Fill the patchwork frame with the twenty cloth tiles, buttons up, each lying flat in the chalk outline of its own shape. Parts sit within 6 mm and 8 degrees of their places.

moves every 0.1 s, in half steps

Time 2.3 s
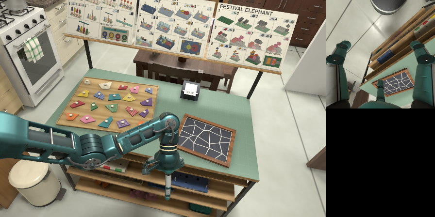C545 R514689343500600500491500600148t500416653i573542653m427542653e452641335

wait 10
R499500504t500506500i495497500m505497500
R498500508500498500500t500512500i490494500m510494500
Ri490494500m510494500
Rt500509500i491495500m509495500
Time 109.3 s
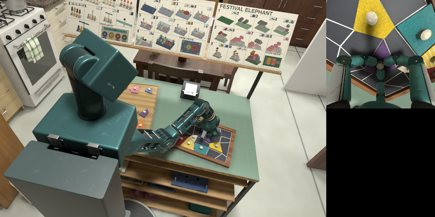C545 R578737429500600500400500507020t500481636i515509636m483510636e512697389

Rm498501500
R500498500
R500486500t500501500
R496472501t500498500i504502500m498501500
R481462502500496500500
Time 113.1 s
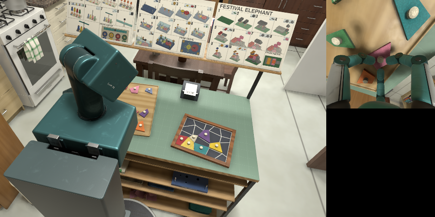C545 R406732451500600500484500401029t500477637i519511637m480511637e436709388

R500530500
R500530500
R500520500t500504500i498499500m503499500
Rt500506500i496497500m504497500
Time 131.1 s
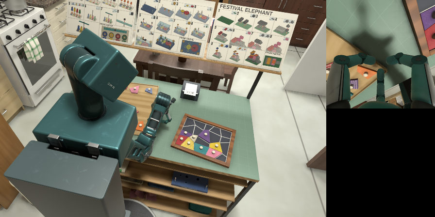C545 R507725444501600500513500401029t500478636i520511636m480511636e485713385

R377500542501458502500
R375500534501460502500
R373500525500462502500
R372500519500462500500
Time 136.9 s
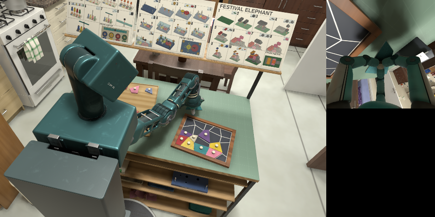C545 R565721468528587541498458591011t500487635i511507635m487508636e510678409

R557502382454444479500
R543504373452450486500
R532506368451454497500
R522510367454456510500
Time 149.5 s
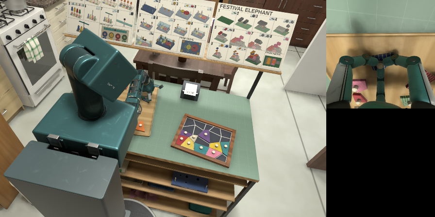C545 R490737500500600500440500420014t500485637i512507637m486508637e472684421

Rt500505496i492496494m508495494
Rt500510492i486492488m515491488
R500498500t500510493m514492489
R500480500t500508494i488493490m513492490
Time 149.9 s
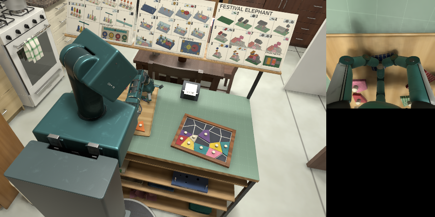C545 R490737500500600500440500420011t500486635i511506636m487508636e472684421

R503462495500502500500
R522454478500512500500
R543460457500524502500t500508495
R568464432500536502500i487493490m514492490
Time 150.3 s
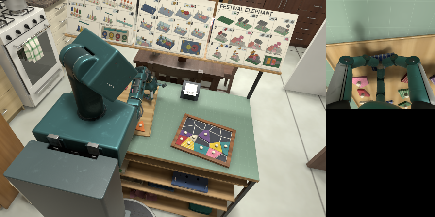C545 R496728494500600501431500427011t500486635i511506636m487508636e474687419

R584470415500546500500t500510493i485492488m515491488
R593480405498552500500t500511492i484491486m517490486
R593490405498552500500t500512491i483490485m518489485
R595498404498552500500t500512492
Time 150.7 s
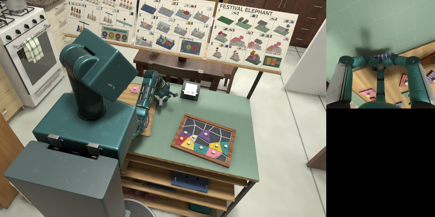C545 R514725475500600501410500456011t500486635i511506636m487507636e481695411

R595500404498552500500
R595500404498554501500
R595500406498554501500
R597502406498552500500
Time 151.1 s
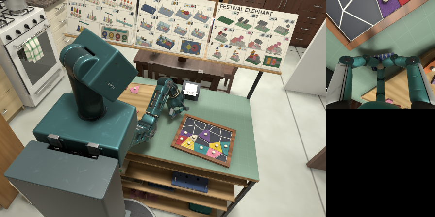C545 R534725456499600501400499492011t500486635i511506636m487507636e490699403

R597502406498552500500
R595500406498552500500t500510493i485491487m516490487
R595498404498552500500t500508495i488493490m513492490
R595500406498552500500t500509494i486492489m514491489
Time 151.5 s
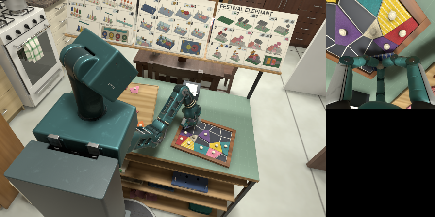C545 R554725436499600500404499529011t500486635i511506636m487507636e500700397

R595500406498552500500t500508495i488493490m513492490
R595500406499552498500i487493490m514492490
R593500403500552498500m513492490
R591502403500552500500
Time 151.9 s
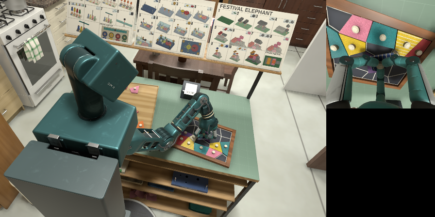C545 R571725419500600501419500558011t500486635i511506636m487507636e512697390

R589508404498550500500
R585514411498546500500m514492490
R577518420500542500500t500510494i485492488m515491488
R562520433500536498500t500511493i484491486m517490486
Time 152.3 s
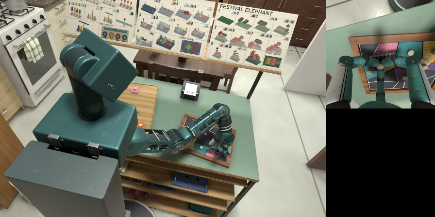C545 R590728399499600501445499584011t500486635i511506636m487507636e524689383

R547520450499528498500t500512492i483490485m518489485
R525520473499516498500m518489485
R510516492t500510493i485491487m516490487
R500512500500500500500t500510494i485492488m515490488
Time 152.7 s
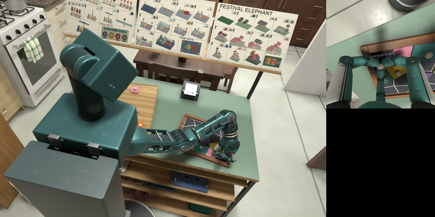C545 R595732394500600500454500589011t500486635i511506636m487507636e528686380

Rt500507495i488493490m513492490
Rm513492490
R500500500m513492490
Rm513492490
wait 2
R499506498
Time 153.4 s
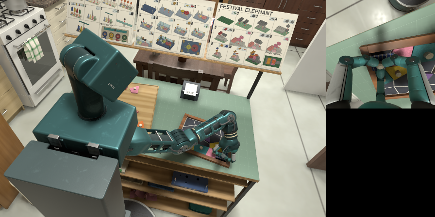C545 R595732394500600500454500589011t500486635i511506636m487507636e528686380

R497512497500498498500
R497518497
R496518499
R500514500
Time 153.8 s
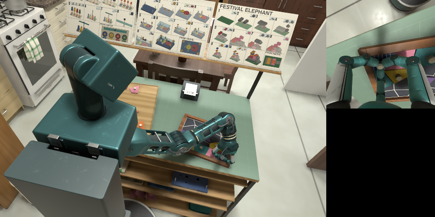C545 R594736393501600500453500588011t500486635i511506636m487507636e527688380

R500512500t500506497i491495493m510493493
R500508500t500502499i497498498m504498498
Rt500499500i501500500m499500500
Rt500499500
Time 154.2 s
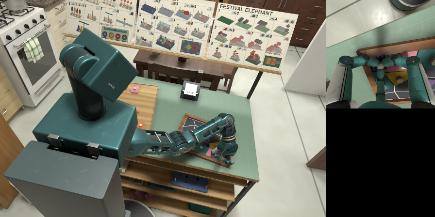C545 R594737393501600500453500588013t500485636i512507636m486508636e527688380

Rt500498500i501501500m499501500
Rt500498500i502501500m498501500
Rt500497499i503502500m497502500
Rt500497499i503502500
Ri503502500
